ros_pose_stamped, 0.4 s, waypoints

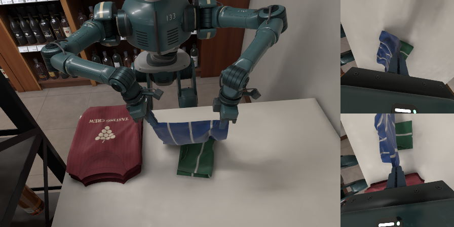R 508 -26 1013, 1 33 -94, 100 -7 -1, 3. L 530 211 1000, -1 -9 -100, 100 -9 -1, 3. Base. Camera 1088 51 1678, -68 -2 -73, 4 100 -6
right_pose: {position: {x: 0.5077, y: -0.0256, z: 1.0125}, orientation: {x: -0.722, y: -0.671, z: -0.120, w: 0.120}}
right_gripper: {position: 0.0029}
left_pose: {position: {x: 0.5304, y: 0.2111, z: 1.0004}, orientation: {x: 0.736, y: 0.675, z: -0.035, w: 0.028}}
left_gripper: {position: 0.0028}
base: {forward: 0.0000, left: 0.0000, turn_left: 0.000}

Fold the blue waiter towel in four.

right_pose: {position: {x: 0.5105, y: -0.0264, z: 1.0099}, orientation: {x: -0.722, y: -0.671, z: -0.121, w: 0.118}}
right_gripper: {position: 0.0000}
left_pose: {position: {x: 0.5338, y: 0.2110, z: 0.9982}, orientation: {x: 0.737, y: 0.674, z: -0.033, w: 0.029}}
left_gripper: {position: 0.0013}
base: {forward: -0.0001, left: 0.0000, turn_left: 0.000}
